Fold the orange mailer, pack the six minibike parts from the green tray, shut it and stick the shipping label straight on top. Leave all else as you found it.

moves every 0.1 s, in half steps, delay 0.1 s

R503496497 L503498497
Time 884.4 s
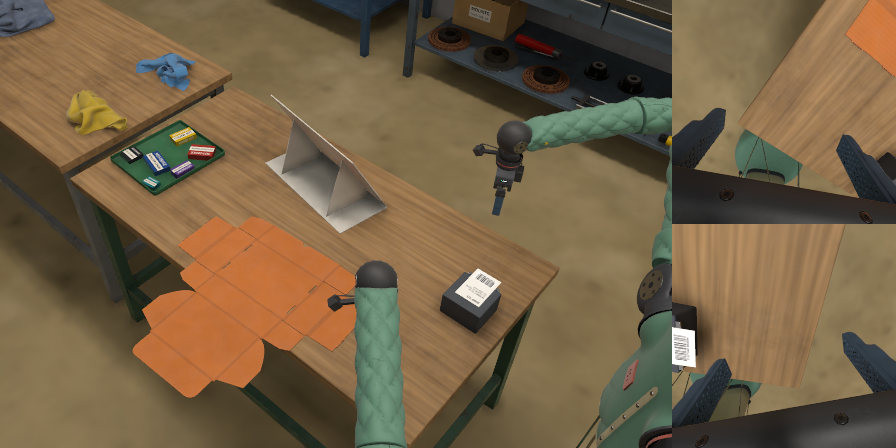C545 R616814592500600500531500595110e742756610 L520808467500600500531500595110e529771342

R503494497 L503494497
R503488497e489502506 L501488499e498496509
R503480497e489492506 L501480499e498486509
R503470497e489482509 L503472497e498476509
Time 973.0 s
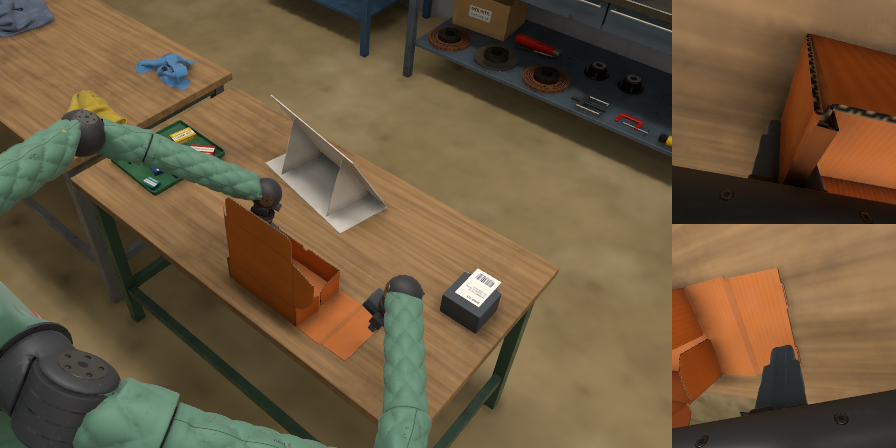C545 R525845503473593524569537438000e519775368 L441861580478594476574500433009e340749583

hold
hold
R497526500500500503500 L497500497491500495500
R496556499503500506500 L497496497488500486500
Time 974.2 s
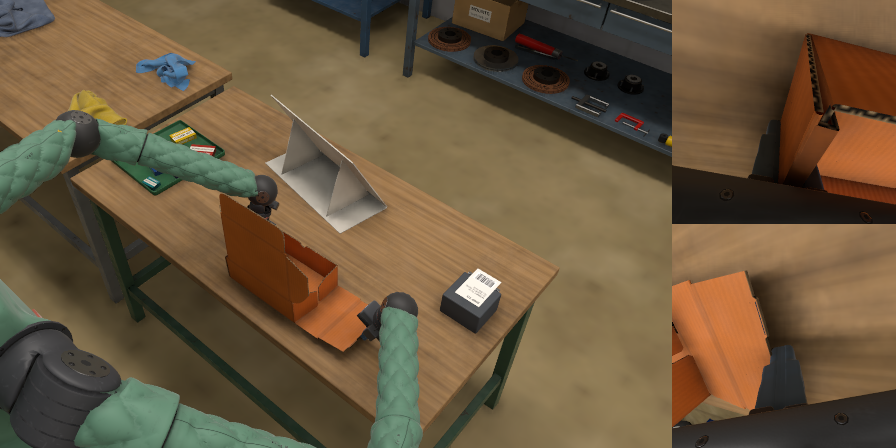C545 R519857508466589530566545440000e515782369 L440861580482594472574494433009e336751584

R450460543506500505500 L507504493505500507500
R452474540504500504500 L501506496500500500500
R459498533501500501500
R473522521499500499500 L497506497
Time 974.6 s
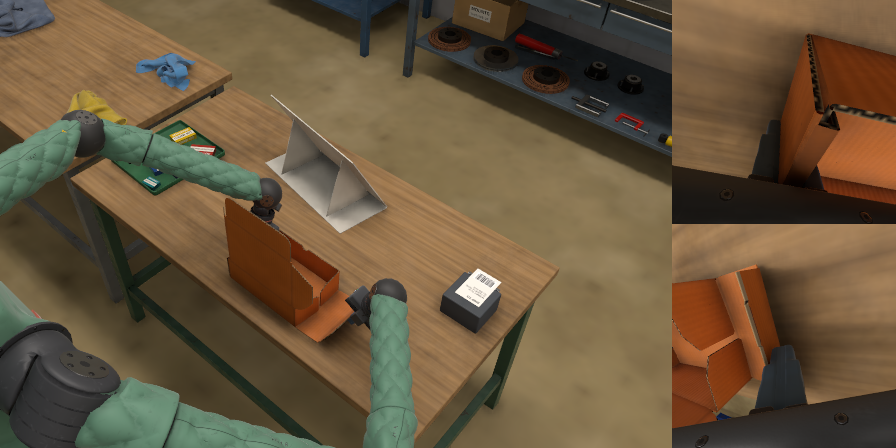C545 R511851516464587533564550441000e515783373 L441861580478595476574500432009e340750583

R482538514497500497500
R490536508496500496500
R492508506493500496500
R489476506487500496500 L498506496
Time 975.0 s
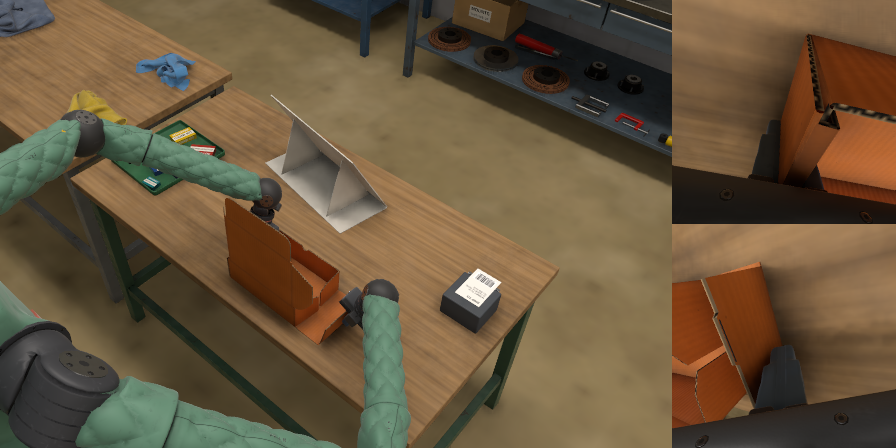C545 R508858518466589531565546440000e514786377 L441861580478595477574500432009e340749583

R482450514480498495500
R474440520476498494500e512474570
R465436530473498494500
R458438535469498496500
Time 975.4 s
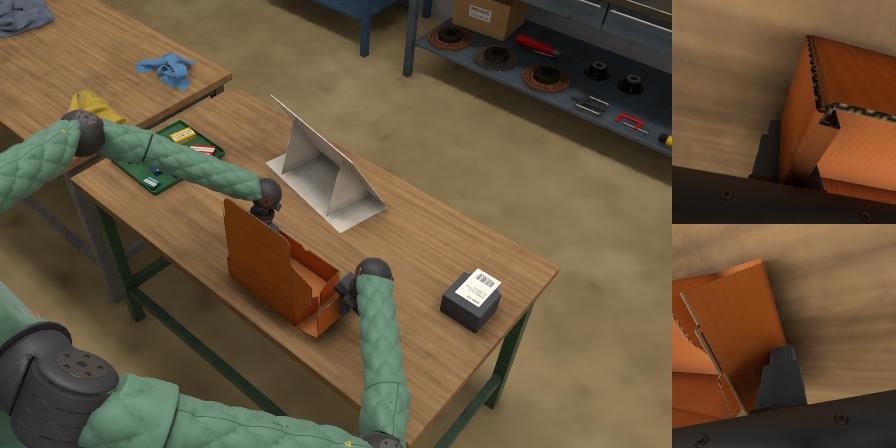C545 R505848521469593517567535434000e516783384 L441861580478595477574500433009e340749583

R451448539470496497500
R448456545470496497510
R447466546471494496500
R448476545473494494532
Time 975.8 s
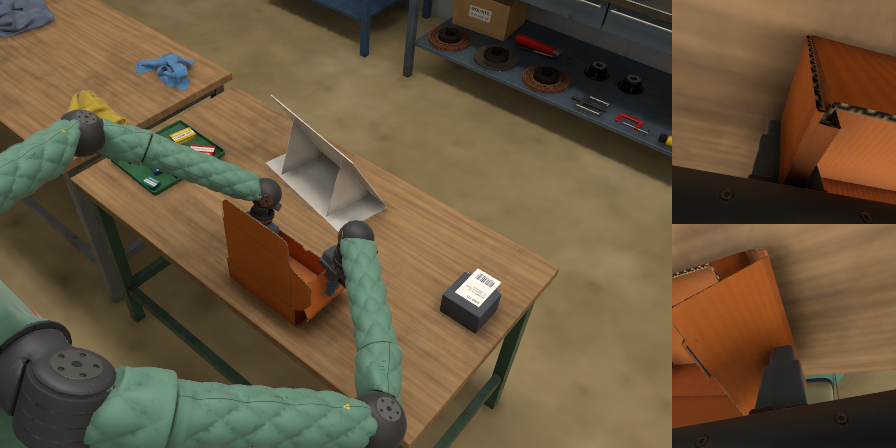C545 R495839530470595496569519430000e516779402 L442861580479595477574500433009e340749583

R460488532478494494500
R477498517483496492537
R492508506488496492500
R496514502493496493500
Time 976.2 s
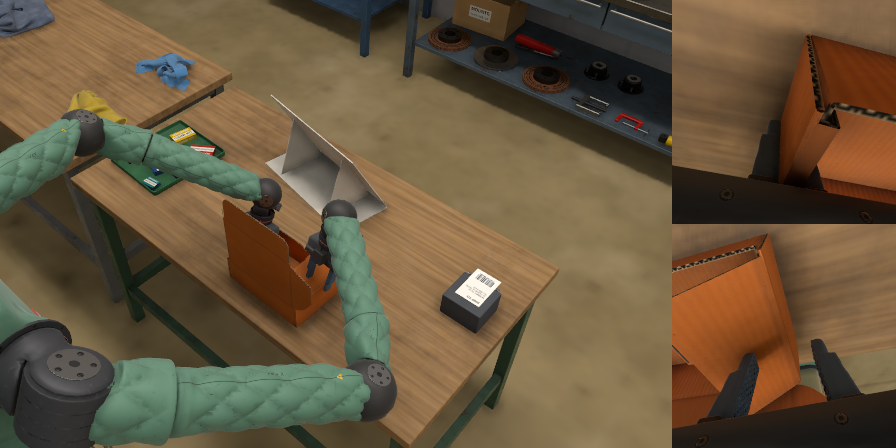C545 R489837536475595481572505431058e513777419 L442861580479595477574500432009e340749583

R499510499
hold
hold
hold
R492516503497500497519e490502526
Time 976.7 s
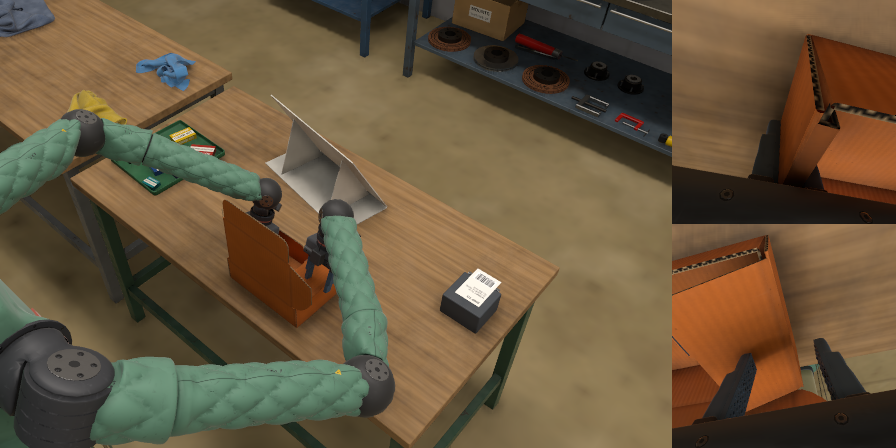C545 R489839536477595479573502432058e512777421 L442861580479595477574500432009e340749583

R486532509496498496512
R485540511
R488542508500500497485
R492546503
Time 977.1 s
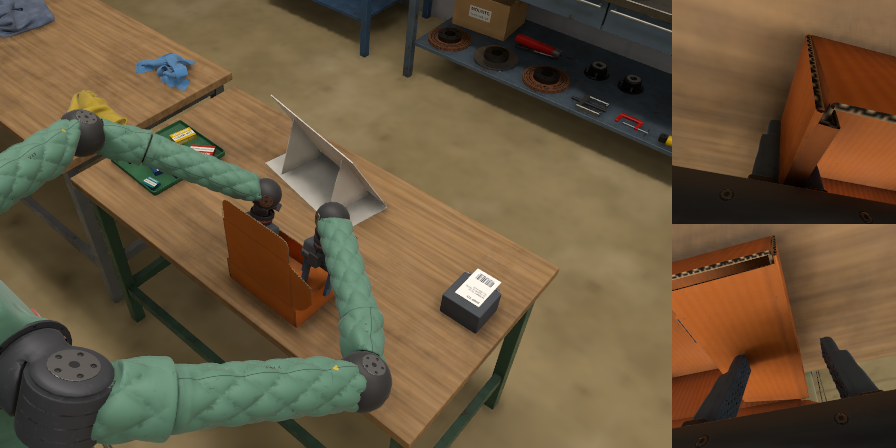C545 R487843537479595477574500433070e510778424 L442861580479595477574500432009e340749583

R499546499500500500488
R503544494
R505538491500500500489
R507530490
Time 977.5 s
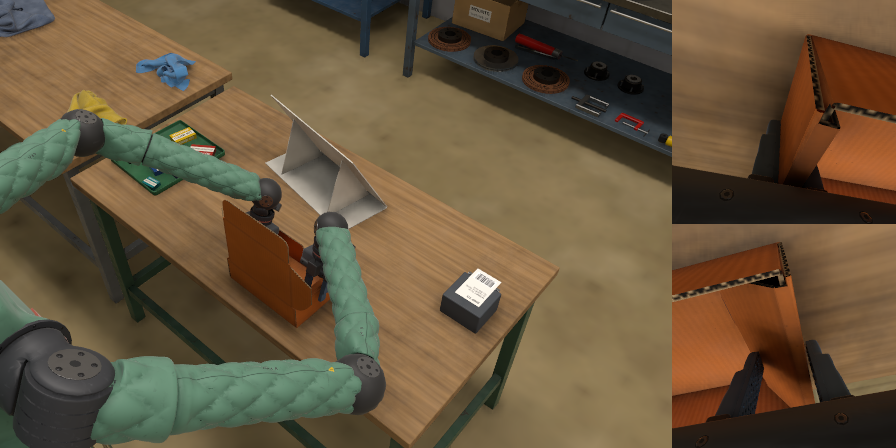C545 R487854538479595477574500433043e508782425 L442861580479595477574500432009e340749583

R505528491
R505516494
hold
R501500496500500497474
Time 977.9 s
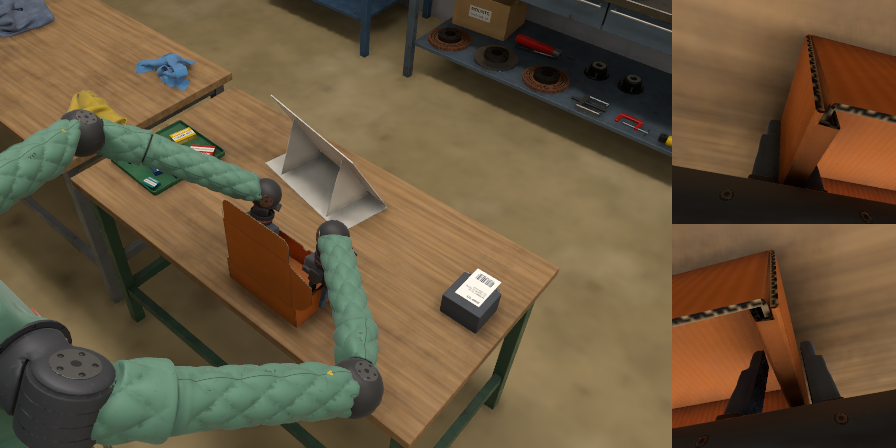C545 R488859537479595477574501433033e507785424 L442861579479595477574500433009e340749583

hold
hold
hold
hold
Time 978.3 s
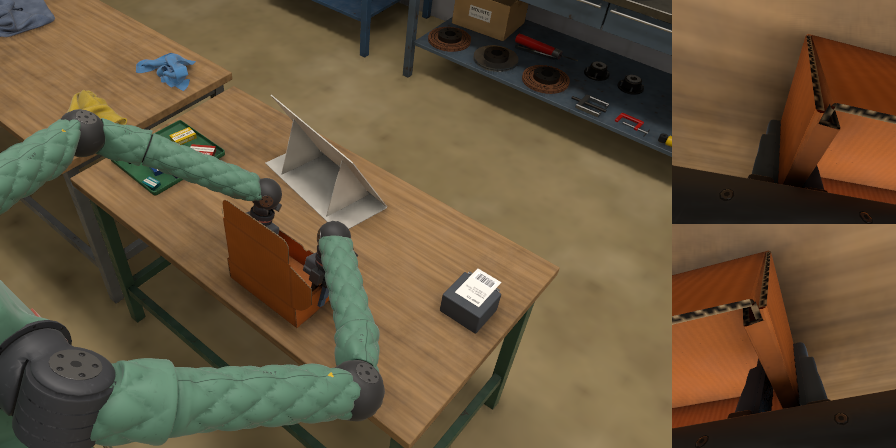C545 R488859536479595478574501433017e508784423 L442861580479595477574500433009e340749583

hold
hold
R492508503500500500497
R492514503
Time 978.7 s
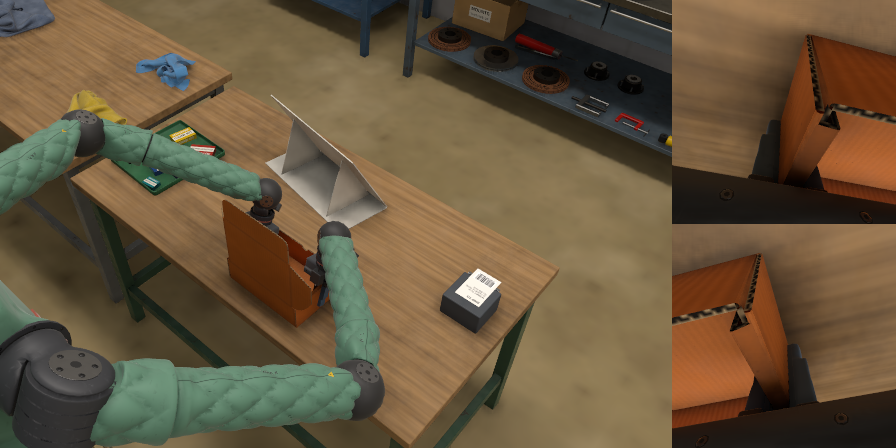C545 R489859536480595477574500433009e508784423 L441861580478595477574500433009e341749583

R492518503500500500504
R493524502
R493528502
R494530500
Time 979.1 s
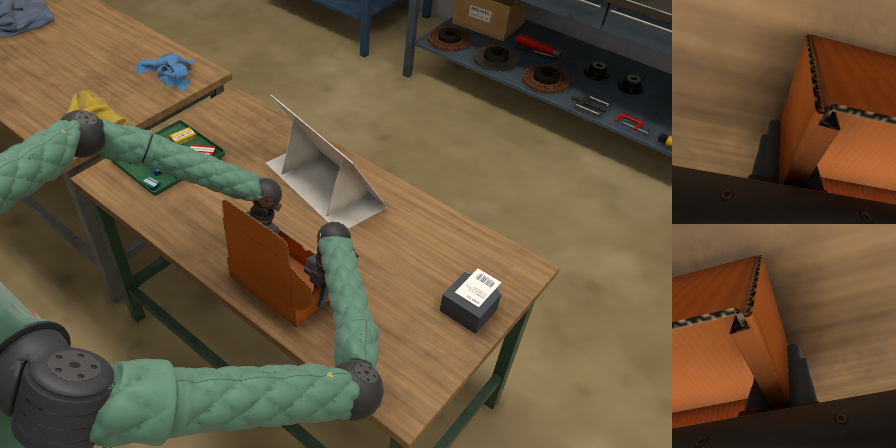C545 R489860536480595478574499433009e507785424 L441861580478595477574500433009e341750583

R493528499
R493530496
hold
hold
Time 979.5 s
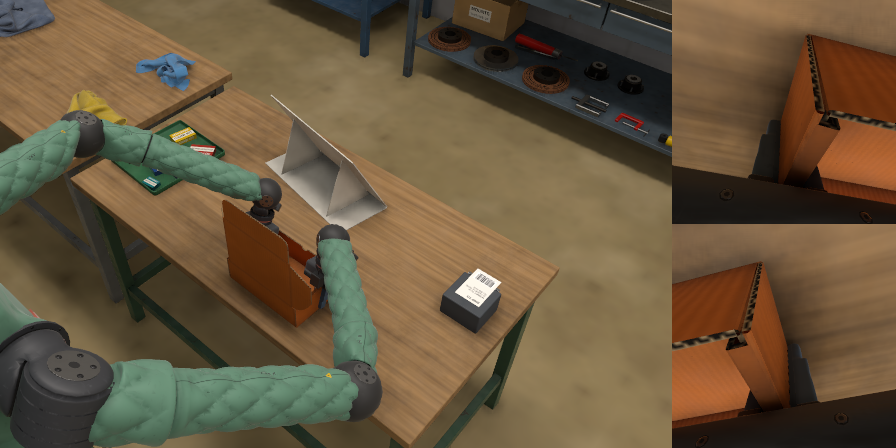C545 R490862536482596480574500433010e507785423 L441861580478595477574500433009e341750583

R491526495
hold
hold
R494512497496500504500e492502517 L498502496
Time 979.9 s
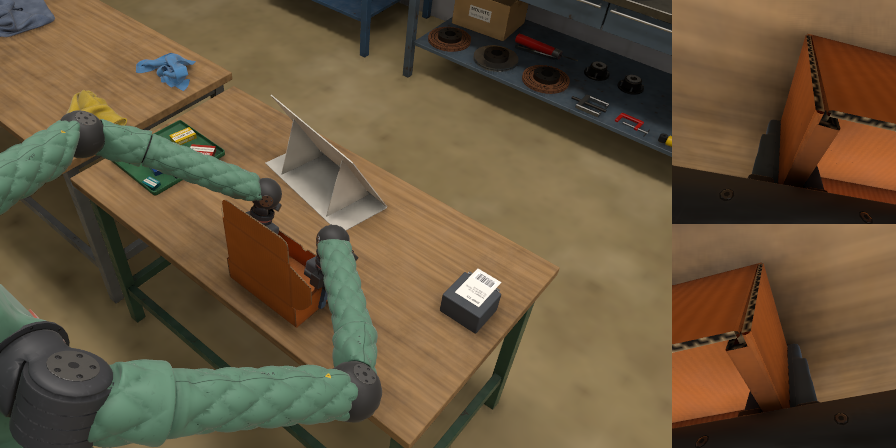C545 R490862537482596480574499433009e507785424 L441861580478595477574500433009e341750583

R497500497499500501513 L498498496500500500521
R499498499
hold
R496498496
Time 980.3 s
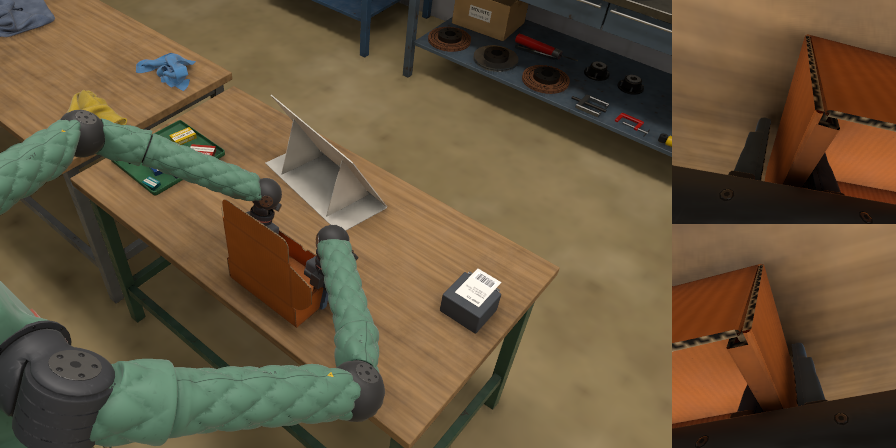C545 R490862537483597481574500433022e508784423 L442861580479595477574500433030e340749583

R497498497499500501500 L497492497
R499496501507500493500 L500468500e517490496
R503492506516500485500 L503438506e513474501
R505488510520500483500 L500412508e503464506
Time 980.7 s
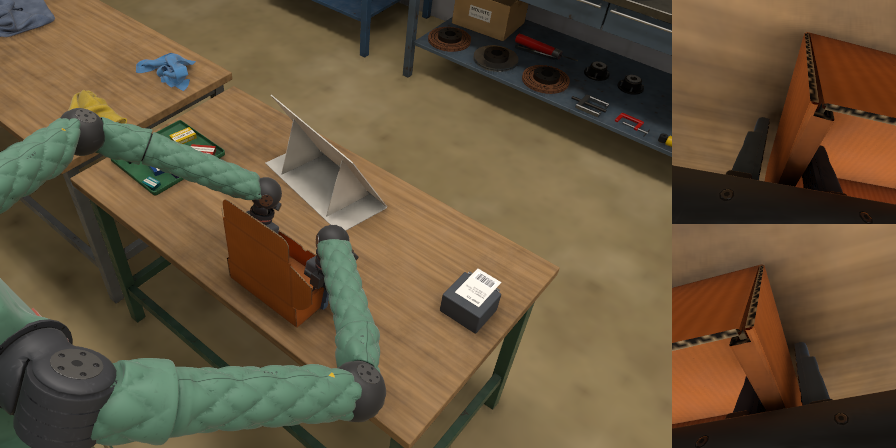C545 R490862537485597483574499433022e508784422 L442859580479595477574500433030e340747584

R505486510520500483478 L488408510501500499515e486466509
R503490506514500488500 L464434510499498486500e440478518
L441466511496496472522e402498524
R496498502 L421492512494496465500e369514522
